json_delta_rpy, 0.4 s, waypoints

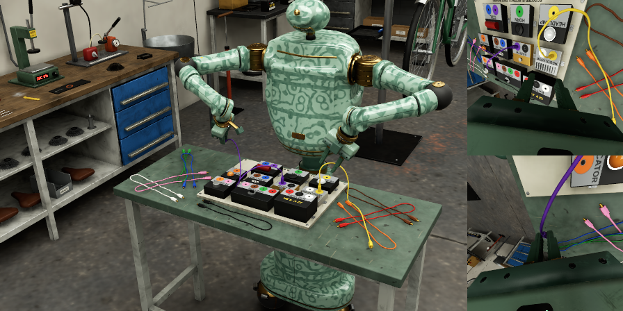R 319 -252 998, -41 -30 -86, 90 3 -43, 10. L 387 235 1029, 2 -44 -90, 8 90 -44, 40. Base. Camera 1938 888 1877, -75 -50 -43, -54 84 -5

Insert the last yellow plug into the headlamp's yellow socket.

{"right": {"position": {"x": -25.4, "y": 78.7, "z": 13.1}, "rotation": {"roll": 24.7, "pitch": 0.2, "yaw": 10.1}, "grip": 0.00}, "left": {"position": {"x": 2.2, "y": 39.8, "z": 52.2}, "rotation": {"roll": -17.8, "pitch": -18.0, "yaw": 8.8}}, "base": {"forward": 0.0, "left": 0.1, "turn_left": 0.0}}
